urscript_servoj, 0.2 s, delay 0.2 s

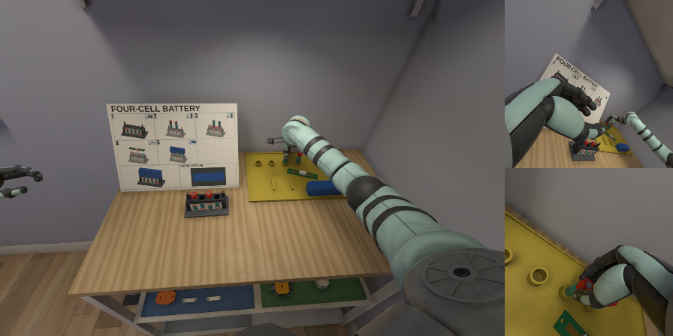R joints 45 42 -19 57 45 -76 65, 626 -458 63, 0 0 -100, 81 -58 0, 14, tips 13 24 105, 18 52 106, 3 50 106. L joints 37 42 -5 72 151 -84 40, 539 223 292, -34 -94 0, -94 34 0, 23, tips 13 -22 105, 18 -57 105, 4 -57 105. Torso joints 296. Base. Head -26 40. Camera 108 -37 609, 64 -33 -69, -44 -90 3
servoj([0.7840, 0.7380, -0.3331, 0.9895, 0.7855, -1.3195, 1.1325]) # right
rq_move(211) # right
set_thumb([0.013, 0.024, 0.105]) # right
set_index([0.018, 0.052, 0.106]) # right
set_middle([0.003, 0.050, 0.106]) # right
servoj([0.6527, 0.7303, -0.0861, 1.2636, 2.6273, -1.4659, 0.7032]) # left
rq_move(183) # left
set_thumb([0.013, -0.022, 0.105]) # left
set_index([0.018, -0.057, 0.105]) # left
set_middle([0.004, -0.057, 0.105]) # left
set_torso([0.296])
set_base([0.000, 0.000, 0.0000])
set_head([-0.4526, 0.7001])

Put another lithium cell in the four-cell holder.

servoj([0.7821, 0.7491, -0.3209, 1.0199, 0.8025, -1.3556, 1.1414]) # right
rq_move(255) # right
set_thumb([0.014, 0.034, 0.102]) # right
set_index([0.017, 0.046, 0.104]) # right
set_middle([0.003, 0.049, 0.104]) # right
servoj([0.6462, 0.7164, -0.0920, 1.2855, 2.6041, -1.4406, 0.7006]) # left
set_middle([0.004, -0.058, 0.105]) # left
set_head([-0.4506, 0.7003])
